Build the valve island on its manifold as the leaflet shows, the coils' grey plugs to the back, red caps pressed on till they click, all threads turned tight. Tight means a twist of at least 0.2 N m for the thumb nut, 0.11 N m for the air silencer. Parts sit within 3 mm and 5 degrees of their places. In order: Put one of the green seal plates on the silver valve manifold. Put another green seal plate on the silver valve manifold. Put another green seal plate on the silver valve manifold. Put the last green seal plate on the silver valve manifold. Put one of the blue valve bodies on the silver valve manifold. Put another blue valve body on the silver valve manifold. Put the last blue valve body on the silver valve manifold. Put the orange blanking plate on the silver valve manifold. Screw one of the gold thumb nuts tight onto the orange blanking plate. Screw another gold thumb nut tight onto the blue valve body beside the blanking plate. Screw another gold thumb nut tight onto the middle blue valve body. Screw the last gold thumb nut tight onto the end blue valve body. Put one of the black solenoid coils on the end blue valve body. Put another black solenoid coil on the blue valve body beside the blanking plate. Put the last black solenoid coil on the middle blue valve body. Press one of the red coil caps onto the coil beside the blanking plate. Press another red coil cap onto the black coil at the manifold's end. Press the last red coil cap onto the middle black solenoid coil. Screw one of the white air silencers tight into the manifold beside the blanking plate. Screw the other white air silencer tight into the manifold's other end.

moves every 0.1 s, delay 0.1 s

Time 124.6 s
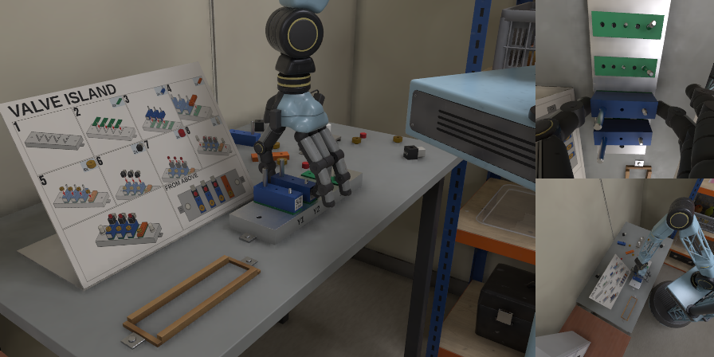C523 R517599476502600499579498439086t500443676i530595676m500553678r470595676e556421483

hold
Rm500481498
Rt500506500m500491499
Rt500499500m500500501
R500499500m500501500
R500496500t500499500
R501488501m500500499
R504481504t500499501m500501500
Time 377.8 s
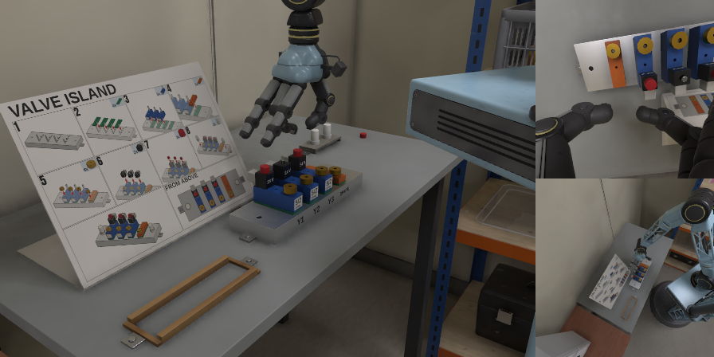C523 R525582508501600499426500432030t500472658i530623658m500526660r470625657e576412485

R530503551501494500500
R530503550501494500500
R530504550500494500500
R530504551500494500500
R530503551501494500500
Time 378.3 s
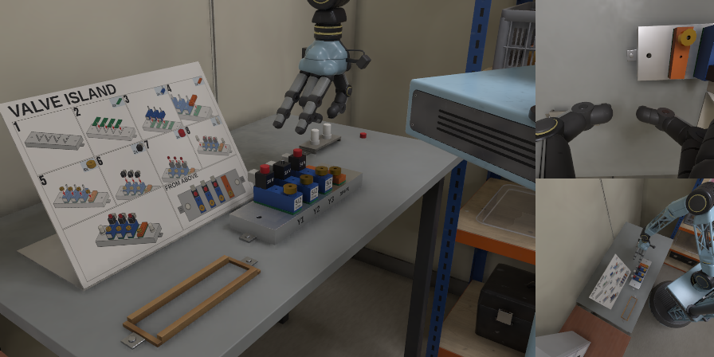C523 R539584534500600499434499425030t500472658i530624657m500526660r470625657e590417499

R529503551501494500500
R529504550501494500500
R529506551501494500500
R530508550501494500500
R529510550500494500500
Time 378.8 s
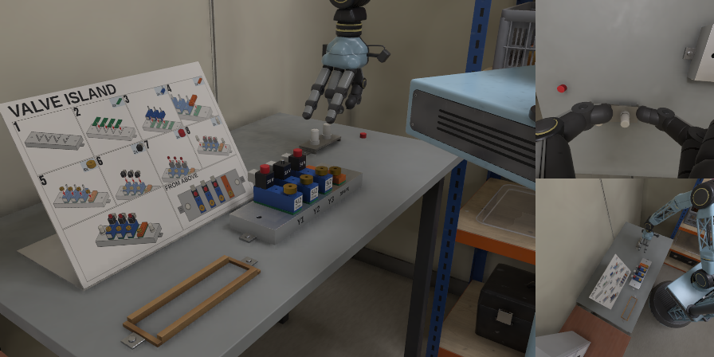C523 R554587559500600500443500418030t500472658i530624657m500526660r470625657e603425511

R529515548500493500500
R527520547501493500500
R524528541501494500500
R520533534501495500500
R513533522
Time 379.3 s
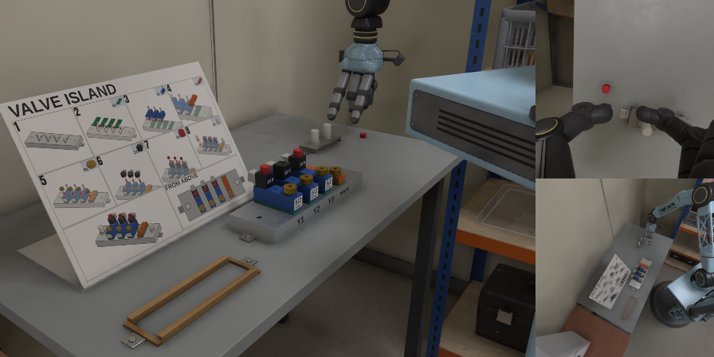C523 R567596582500600499453499412030t500472658i530624657m500526660r470625657e613440524

R506527511
R501516502
hold
hold
R500500499
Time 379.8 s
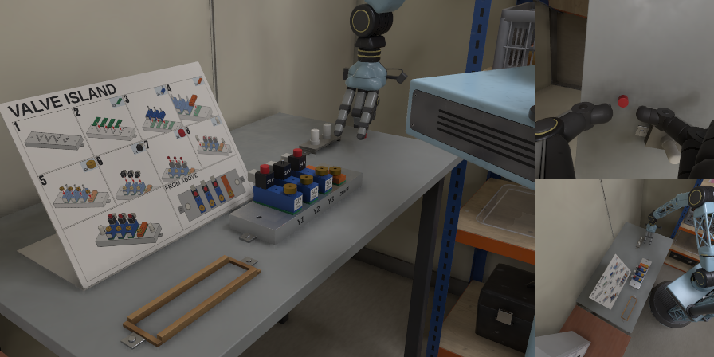C523 R570606586500600500454500411030t500472658i530624657m500526660r470625657e613446528

hold
R500502500
R499506501
R498512502
R498514502
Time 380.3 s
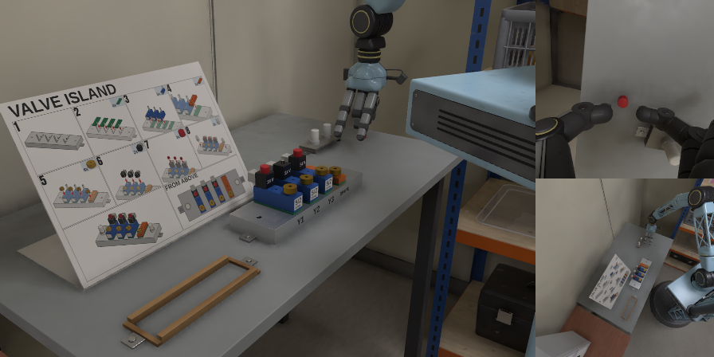C523 R569608586500600500454500411030t500472658i530624657m500526660r470625657e612448529

R499513501
R500512500
R500510500t500503500m500497500
R500506500t500505500m500495500
Rt500505500m500495500
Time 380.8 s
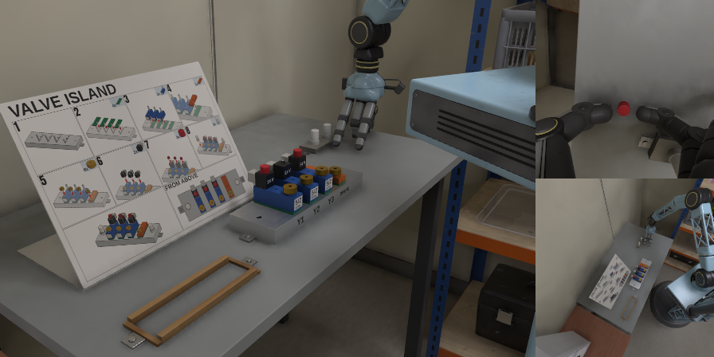C523 R569614587500600500454500411028t500473658i530624657m500524660r470625657e611452531

R500501500t500504500m500496500
Rt500500499i500499501m500498499
Rt500498500i500501500m500499500
Rt500502500m500496500
Rt500504500m500495500
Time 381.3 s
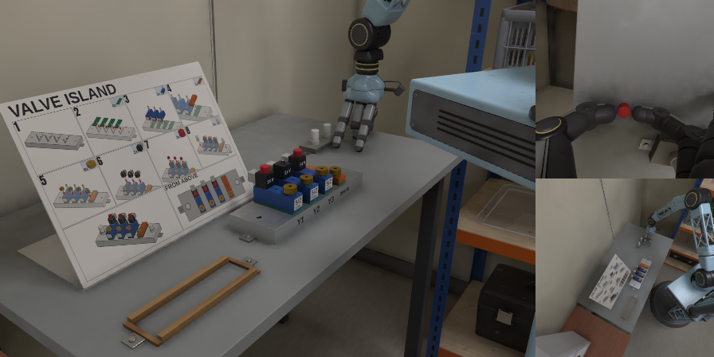C523 R569614587500600500454500411020t500476658i530625657m500520660r470625657e611452532

Rt500505500m500495500
Rt500501500m500498500
Rt500501499i500499500m500497498r500498501
Ri500496504m500496497r500494505
Rt500503499i500494505m500495498r500493506
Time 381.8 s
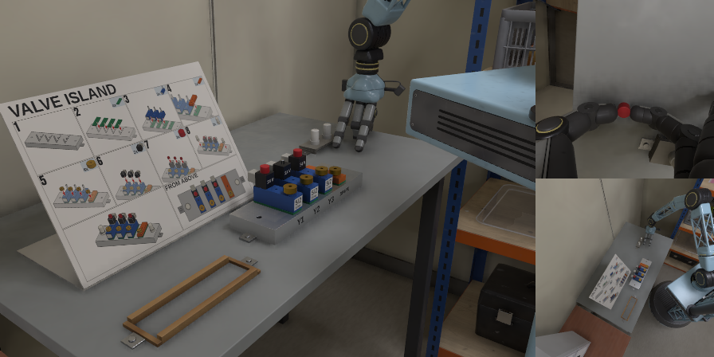C523 R569614587500600500454500411014t500478658i530622659m500516660r470623658e611452532

Rt500503499i500495504r500492506
Ri500495504m500496499r500492506
R500500500i500494504r500492506
Ri500494504r500492505
Ri500494504r500492505
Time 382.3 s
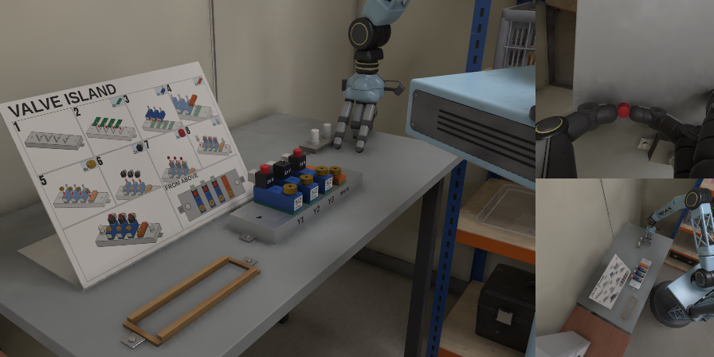C523 R569614587499600499454499411014t500479658i530616664m500516660r470616664e612452532

Ri500492505r500492505
hold
R501499500i500492505
R500491499
R496482492502498499500i500493504r500494504
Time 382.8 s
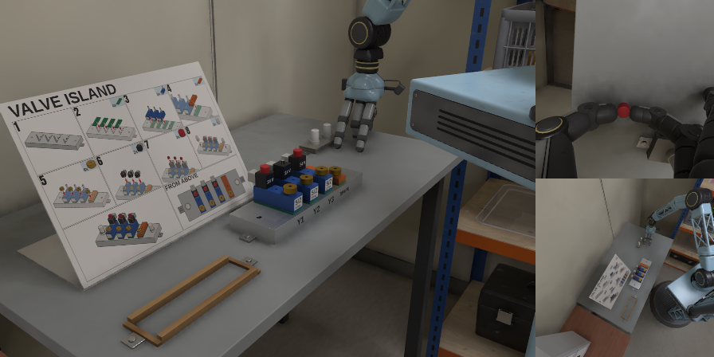C523 R569613586499600498454498411014t500479658i530611667m500516660r470611667e612451531

R488475479502493499500
R481475465501489499500
R476479457500487499500
R474484453500487500500
R473486451499487500500
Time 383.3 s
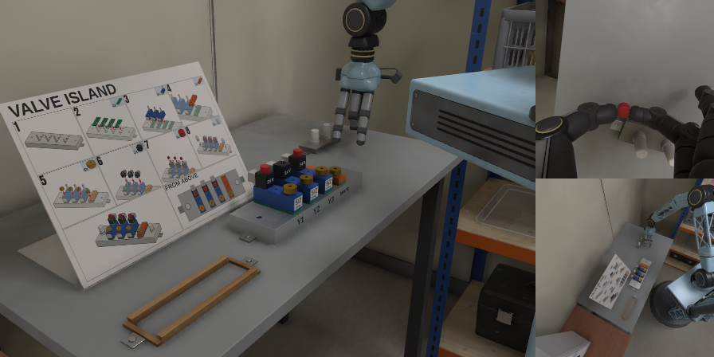C523 R561602572500600500468501405014t500479658i530605671m500516660r470606671e607437522

R474487450499486500500
R474488452499486499500
R473489452499486500500
R473489451499487500500
R474488451499487500500e480483479
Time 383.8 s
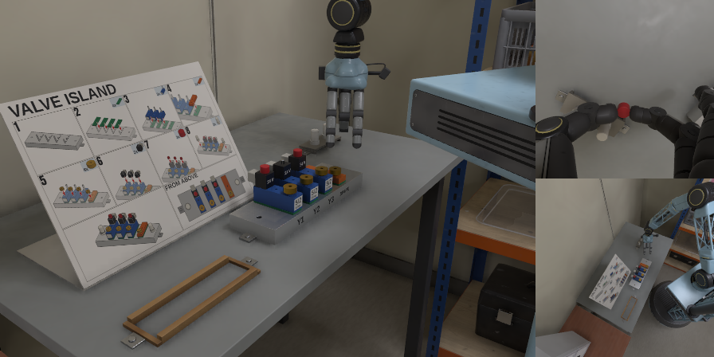C523 R548596548500600500491500400013t500479658i530605671m500516660r470606671e598428512

R473488451500486500500
R473488451499486500500
R474489452499486500500
R474488452499487500500
R473488451500486500500
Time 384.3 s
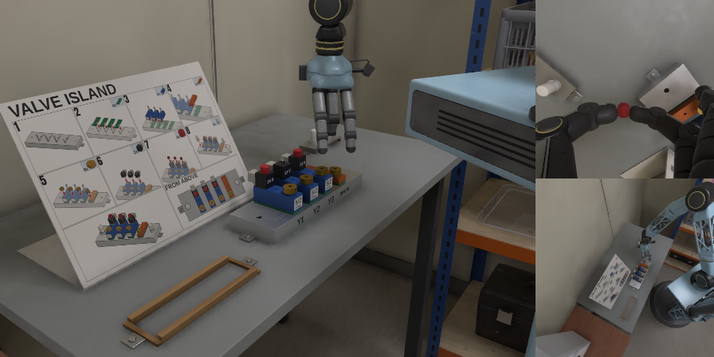C523 R535590524500600500515500401013t500479658i530605671m500516660r470606671e588420501

R473488450499486500500
R473489451499486500500
R474489452499487500500
R473489451499487500500
R474492451499487500500
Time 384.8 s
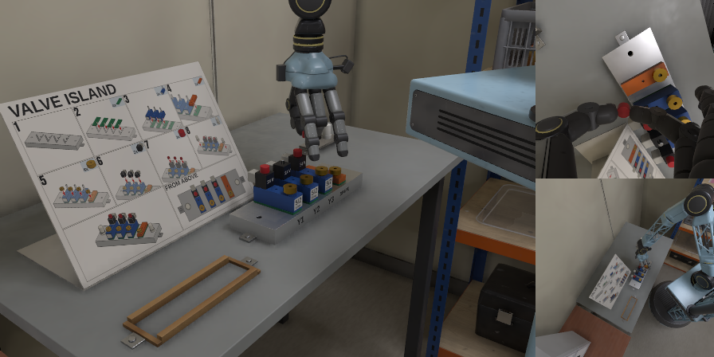C523 R521584499500600500538500408013t500479658i530605671m500516660r470606671e579415491

R475499454499487500500
R478505461500489500500
R486512475500493500500
R494514488499497500500
R499510497499499500500
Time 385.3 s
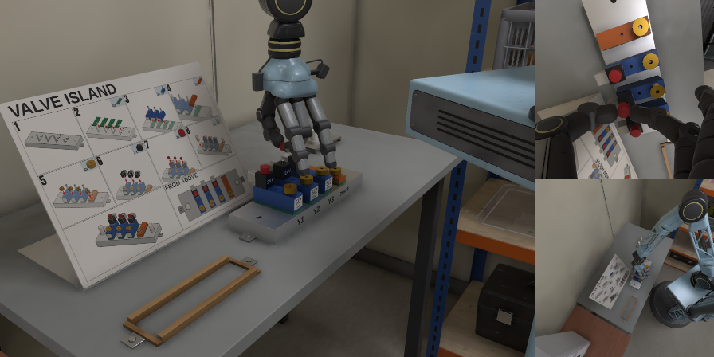C523 R511586481501600500554500416013t500479658i530605671m500516660r470606671e568417487

hold
hold
hold
hold
hold
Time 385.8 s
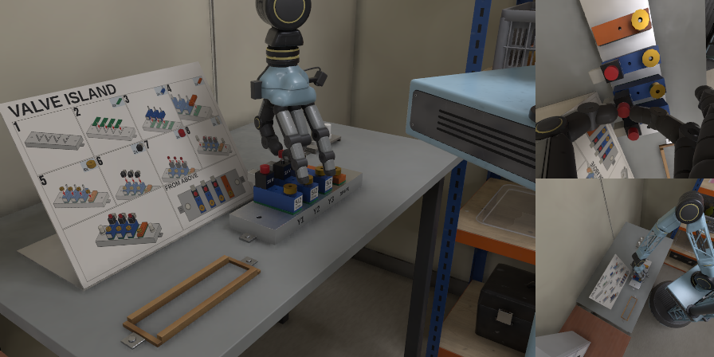C523 R511588480501600500554499416013t500479658i530605671m500516660r470606671e568417487

hold
R499502499
R499504499500500501500
R499505499
R500505499
R500506499
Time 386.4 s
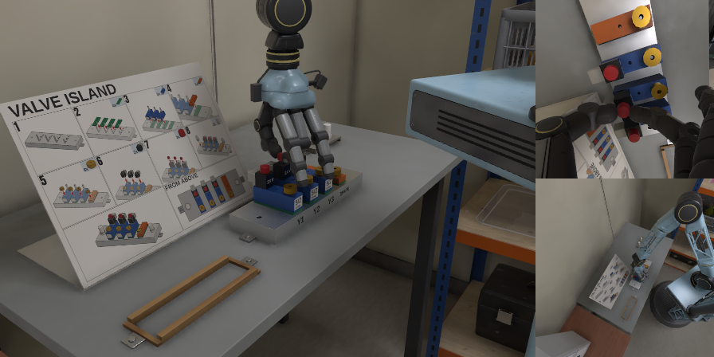C523 R511589480500600500554500416013t500479658i530605671m500516660r470606671e566418487

R500506500
hold
hold
R500500500
hold
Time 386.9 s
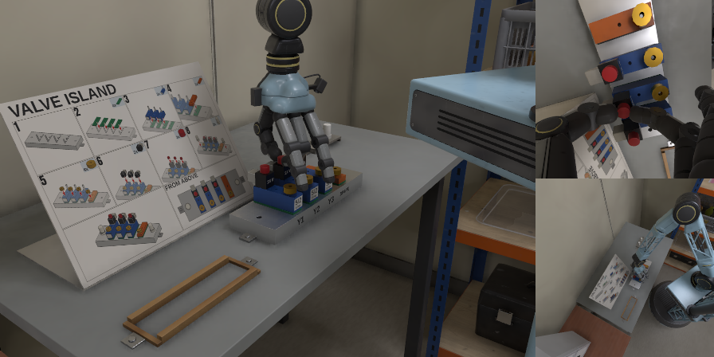C523 R511591480500600500554500416013t500479658i530605671m500516660r470606671e565419487

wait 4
Rt500502499m500497499
Rt500501500m500499500
Rt500499500m500501500
hold
Rt500499500m500501500
Rt500498500m500501500
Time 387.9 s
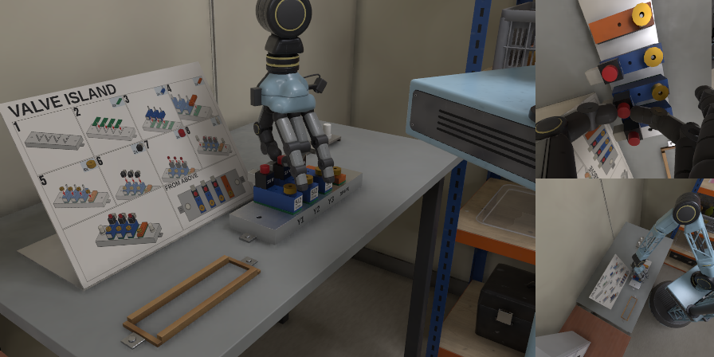C523 R511591480500600500554500416016t500477658i530605671m500517660r470606671e565419487

R501499500
R501495500
R500491500t500503500i500520486m500498500r500519486
R500493500t500506500m500495500
R500497500t500506500m500495500
Rt500505500m500495500
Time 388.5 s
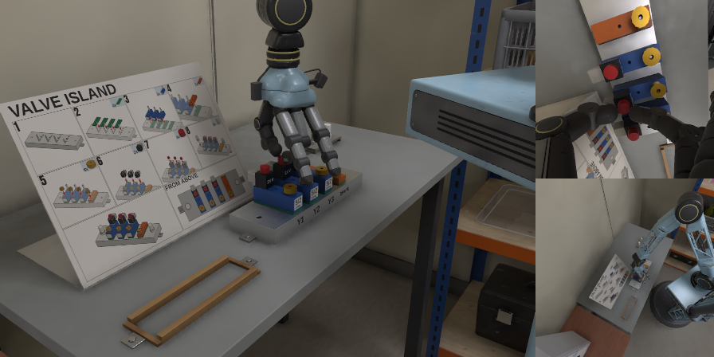C523 R511588480500600500554500416010t500481658i530623658m500514660r470623658e567418487

Rt500499500m500499499
Rt500506496i500497503m500488493r500497503
Rt500513492i500493506m500478485r500493506
Rt500518488m500471479
Ri500492506r500492506
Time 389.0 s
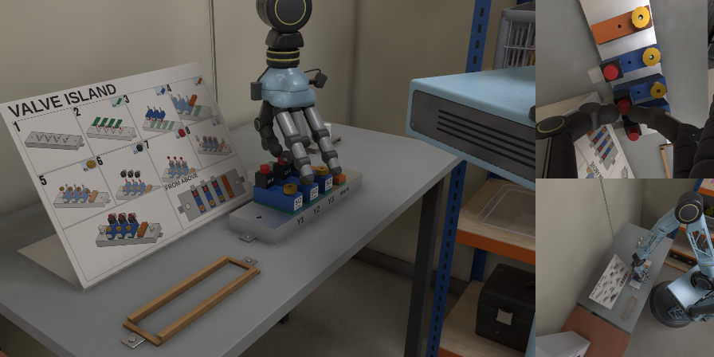C523 R511588480500600500554500416010t500481658i530619662m500514660r470619662e567418487

R500502500t500520487i500492506m500470479r500492506
R500504500i500492506r500492506
R500506500i500492505r500492505
R500508500i500492505r500492505
Ri500492505r500492505
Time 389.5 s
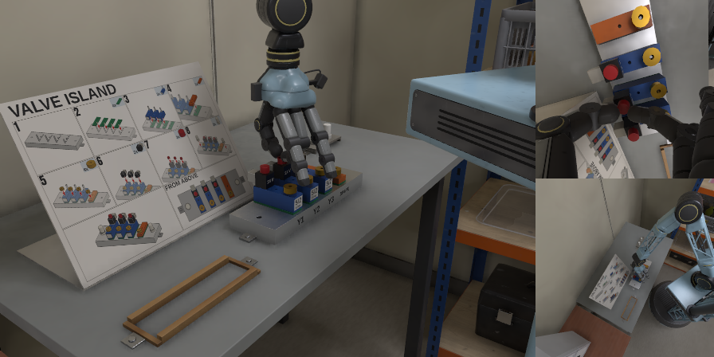C523 R511589480500600500554500416010t500481658i530607670m500514660r470607670e566418487

Rt500515491i500495503m500476486r500495503
R500503500t500505497i500501499m500491496r500501499
R500500500t500499500i500505497m500499500r500505497
Rm500501500
Rt500498500
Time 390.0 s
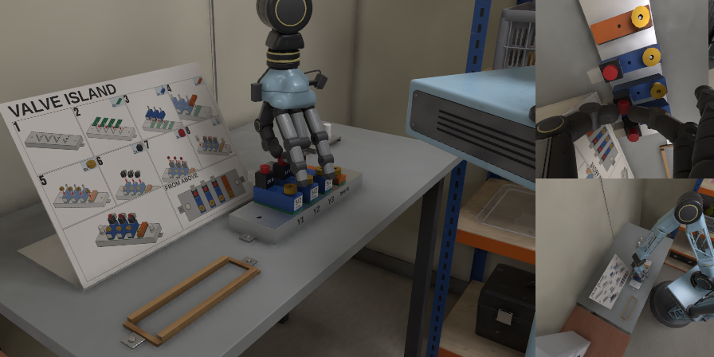C523 R511589480500600500554500416010t500481658i530607670m500514660r470607670e567418487

Rm500502500
Rt500496500m500504500
Rt500494500i500505496m500509500r500506496
Ri500511492r500511492
Rt500497500i500513491r500513491
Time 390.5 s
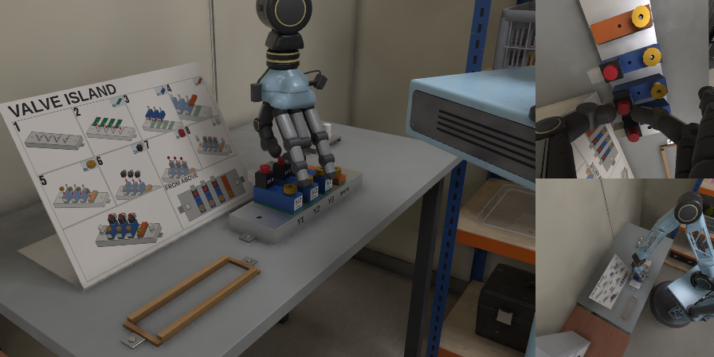C523 R511589480500600500554500416023t500475658i530613666m500522660r470613666e567418487

Ri500511492r500510492
R500497500i500506495r500507494
R500492500i500503497
R500489500
R501488500r500501499
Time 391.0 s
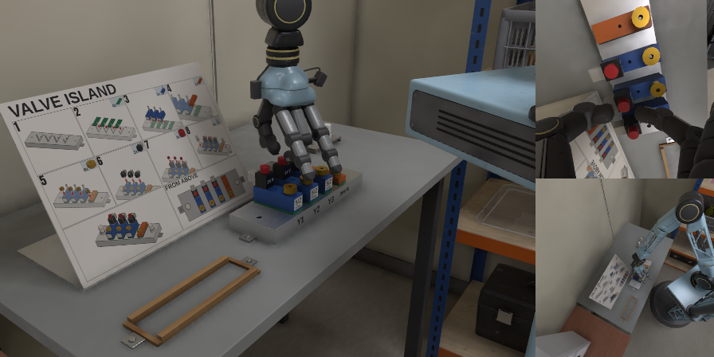C523 R511586480500600500554500416026t500474658i530624658m500524660r470624657e568417486

R500490500i500501499
hold
hold
hold
hold
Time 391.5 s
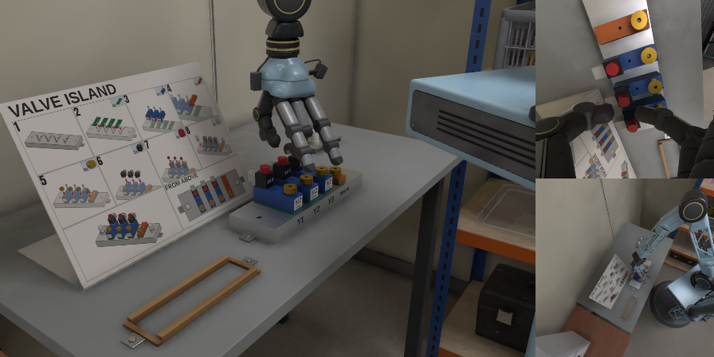C523 R511584480500600500554500416026t500474658i530624657m500524660r470624657e571415486

hold
Rt500494506m500506506
Rt500476518m500526517
Rt500451520m500549519
Rt500446513m500555511
Rt500457502m500536502
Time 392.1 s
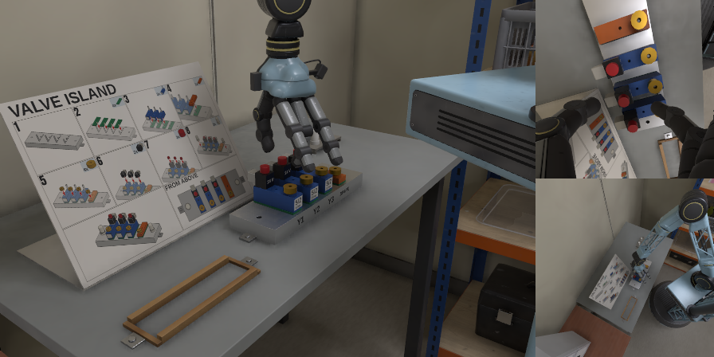C523 R511584480500600500554500416114t500432680i530624657m500570681r470624657e571415486

Rm500521497
Rt500489497
Rt500495498
R501499500t500499499m500499500
R501496502t500504499m500495500
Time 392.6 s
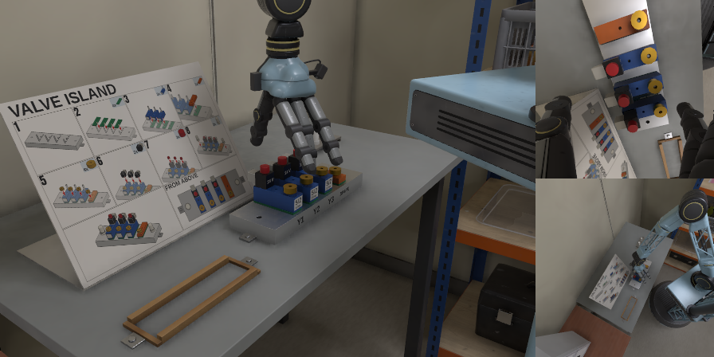C523 R511584480500600500554500416152t500408677i530624657m500590678r470624657e571415486

R501493504500501500500t500507499m500492500
R501491505500502500500t500509499m500490499
R502490505500503500500t500510499m500490499
R503491509500505500500t500510500m500490500
R504493514500509500500t500508500m500490500
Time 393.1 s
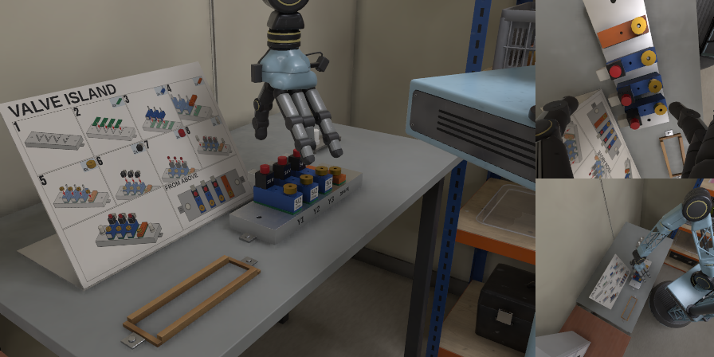C523 R512580482500600500550500414130t500422676i530624657m500575678r470624657e575413485

R505495518500512500500t500507500m500489500
R505496520500514500500t500506500m500489500
R506496521500515500500t500507500m500489500
R506497522500515500500t500507500m500489500
R506499522500515500500t500508499m500488500
